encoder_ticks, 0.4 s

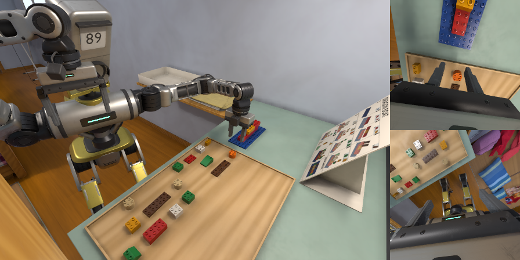R joints 158 20 -106 95 -27 98 -110, 270 -45 319, 0 0 -100, 0 -100 0, 110. L joints 89 92 -74 104 93 -104 -63, 335 484 78, 0 0 -100, 97 26 0, 46. Torso joints 217. Base. Camera 793 -50 563, -69 47 -56, 56 83 1
3841,2279,847,3128,1738,3158,793,110,3055,3097,1205,3227,3109,864,1329,46,217,0,0,2048

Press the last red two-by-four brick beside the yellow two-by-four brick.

3841,2280,845,3132,1738,3155,793,110,3121,2965,1134,3308,3137,879,1546,46,218,0,0,2048
